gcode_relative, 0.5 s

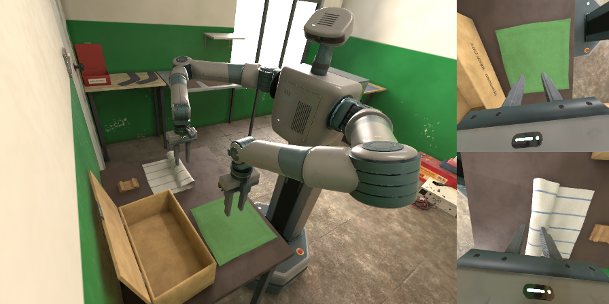R 514 -255 66, 0 0 -100, 100 -7 0, 40. L 489 135 117, 0 0 -100, -100 6 0, 45. Base. Camera 849 526 739, -50 -65 -58, -83 55 10

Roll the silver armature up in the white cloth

T1 G91 G1 X68.9 Y-4.1 Z2.3
T2 G91 G1 X-7.5 Y74.4 Z-11.8
